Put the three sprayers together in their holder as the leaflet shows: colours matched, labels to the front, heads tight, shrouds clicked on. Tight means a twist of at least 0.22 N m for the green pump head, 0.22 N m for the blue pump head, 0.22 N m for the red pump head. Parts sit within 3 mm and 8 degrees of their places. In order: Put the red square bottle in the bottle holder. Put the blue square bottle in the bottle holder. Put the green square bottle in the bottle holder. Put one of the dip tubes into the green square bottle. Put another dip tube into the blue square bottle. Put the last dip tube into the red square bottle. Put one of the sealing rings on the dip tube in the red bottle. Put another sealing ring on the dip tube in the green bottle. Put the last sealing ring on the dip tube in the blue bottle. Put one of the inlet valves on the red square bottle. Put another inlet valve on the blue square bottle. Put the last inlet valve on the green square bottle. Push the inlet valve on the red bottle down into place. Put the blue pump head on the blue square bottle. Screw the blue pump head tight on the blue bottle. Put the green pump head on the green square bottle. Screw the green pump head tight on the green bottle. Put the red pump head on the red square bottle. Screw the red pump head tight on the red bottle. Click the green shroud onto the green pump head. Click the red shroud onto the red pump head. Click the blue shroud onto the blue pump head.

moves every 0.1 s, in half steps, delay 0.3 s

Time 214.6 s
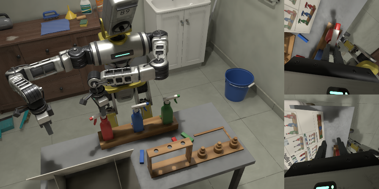C542 R387707429501600500448500586034e344673484 L440721464500600500445500584013e511666478

L502494499499500498500
L500494500
hold
L499500498
hold
L500504500
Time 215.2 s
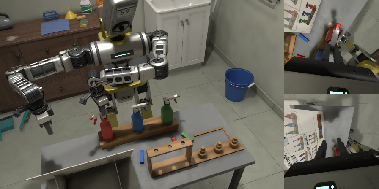C542 R387707429501600500448500586034e344672483 L441720464501600499445501584013e511665478

L500508500
L500512500
L500512500
L500500500500500500500
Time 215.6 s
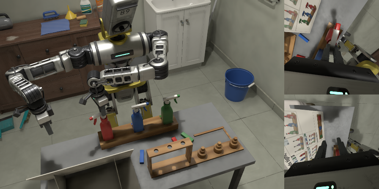C542 R387707429501600500448500586034e344673483 L441721464501600499445501584013e511666478

hold
hold
hold
hold
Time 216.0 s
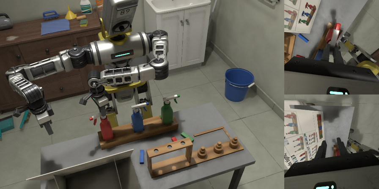C542 R387708429501600500448500586034e344673484 L440721464500600499445501584013e511666478

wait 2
L502498499
L502496499
L501494502
L499496503
L499500503
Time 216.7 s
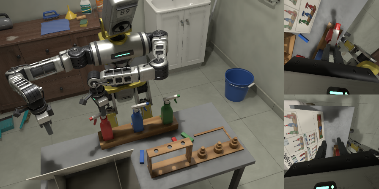C542 R387707429501600500448500586034e344673483 L441721464501600499445501584013e511666478

L498502501
L498504501
L500508500
L500512500
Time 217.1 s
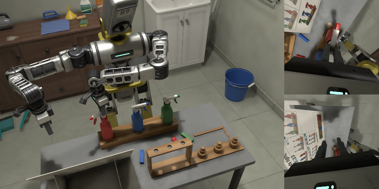C542 R387707429501600500448500586034e344672483 L440721465501600499445501584013e511666478

L500512500
L503514501
L499500498500500500500
L502500499502500499500
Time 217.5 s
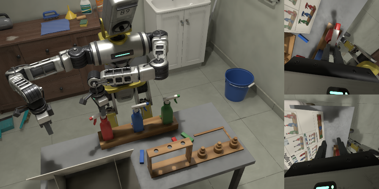C542 R387707429501600500448500586034e344672483 L440721465500600498445501584013e511666478

hold
hold
hold
hold
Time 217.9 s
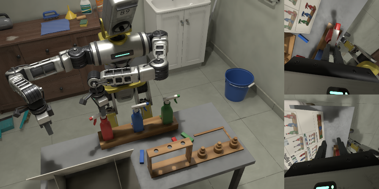C542 R387708429501600500448500586034e344673484 L440722464500600499445501584013e511667478

hold
L500496500
L500492500502500499500
hold
L498498496
hold
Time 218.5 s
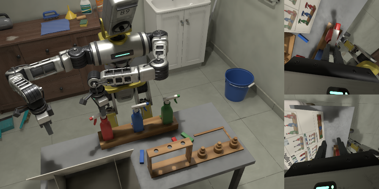C542 R387707429501600500448500586034e344672483 L440721464500600499445501584013e511666478

hold
L500504500
L500508500
L500512500
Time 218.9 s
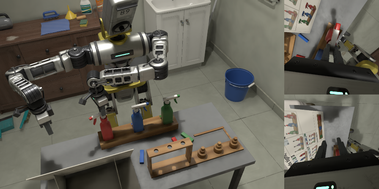C542 R387707429501600500448500586034e344672483 L440720464501600500445500584013e511666478

L500512500
L500514500
L500500500
hold
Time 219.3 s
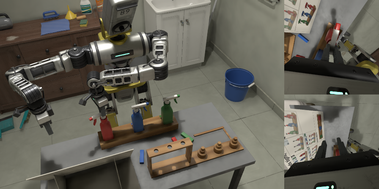C542 R387707429501600500448500586034e344672483 L440721464501600500445500584013e511667478

hold
L500500500
hold
hold
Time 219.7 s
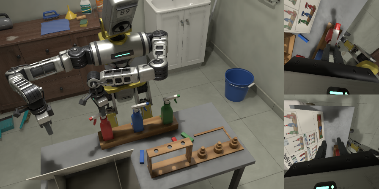C542 R387708429501600500448500586034e344673484 L440721464501600500445501584013e511667478

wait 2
L500496500
L500494500
L502494499
L504498498
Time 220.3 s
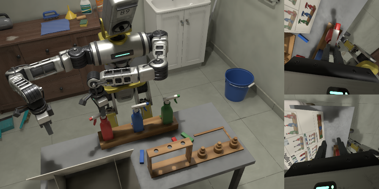C542 R387707429501600500448500586034e344673483 L440721464501600500445500584013e511667478

hold
L500504500
L500508500
L500510500
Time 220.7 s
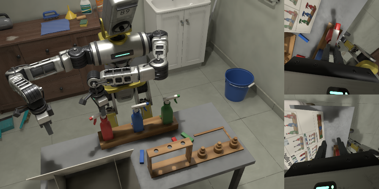C542 R387707429501600500448500586034e344672483 L441720464501600500445500584013e511666478

L500510500
L500514500
L502516499
L500500500
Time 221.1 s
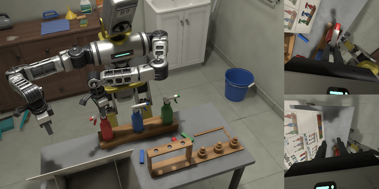C542 R387707429501600500448500586034e344672483 L440721464500600500445500584013e511667478

hold
hold
hold
hold
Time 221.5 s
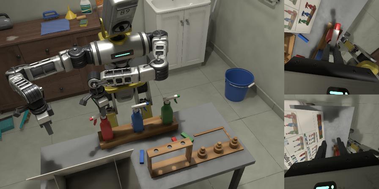C542 R387708429501600500448500586034e344673484 L440721464501600500445501584013e511667478

hold
L502498499
L502494499
L501494502
L502496504
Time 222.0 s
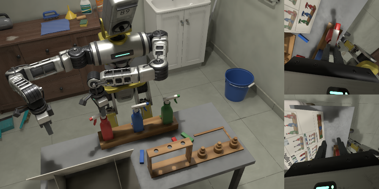C542 R387707429501600500448500586034e344673483 L440721464501600500445501584013e511667478

L504500503
hold
L500504500
L500508500
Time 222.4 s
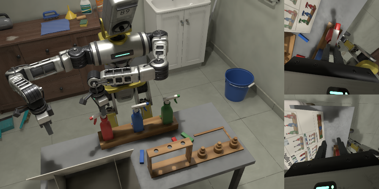C542 R387707429501600500448500586034e344672483 L441721464501600500445501584013e512667478

L500510500
L500510500
L501514502
L503516501
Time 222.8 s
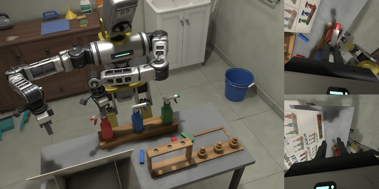C542 R387707429501600500448500586034e344672483 L441721464500600500445501584013e512667477

L502500499
hold
hold
hold
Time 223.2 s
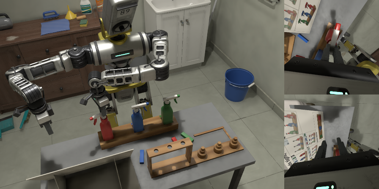C542 R387707429501600500448500586034e344672484 L441721464500600500445500584013e512667477

L500500500498500501500
hold
hold
L501500502
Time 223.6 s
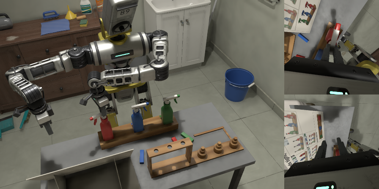C542 R387707429501600500448500586034e344673484 L441721464500600499445501584013e512667477

L501496502
L501492502
L499494503
L497500504
hold
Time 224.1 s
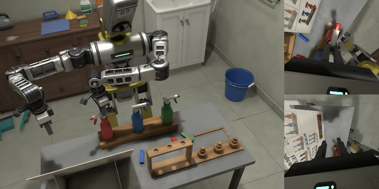C542 R387707429501600500448500586034e344673483 L441721464500600499445501584013e512667478

L498504501
L500508500
L501512502502500499500
L501516502
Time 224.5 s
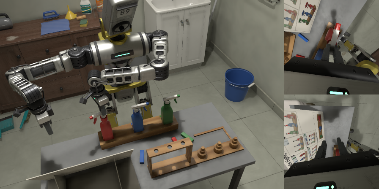C542 R387707429501600500448500586034e344672483 L441720465500600499445501584013e512667478

L500500500500500500500
L500500500502500499500
hold
L500500500
